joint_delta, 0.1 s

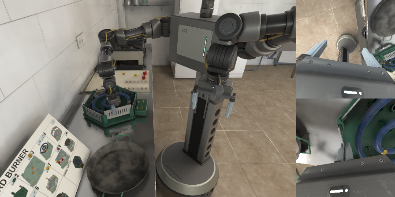R joints 83 30 -111 90 -65 -6 -15, 526 -244 101, 0 0 -100, -26 -97 0, 2. L joints 132 48 -121 128 -75 22 -172, 418 324 383, 0 0 -100, 38 -93 0, 110. Torso joints 876. Base. Camera 943 597 790, -54 -65 -54, -77 64 -1

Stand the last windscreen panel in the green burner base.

R476493495474520489483498 L500500500501500500500500 B500500500
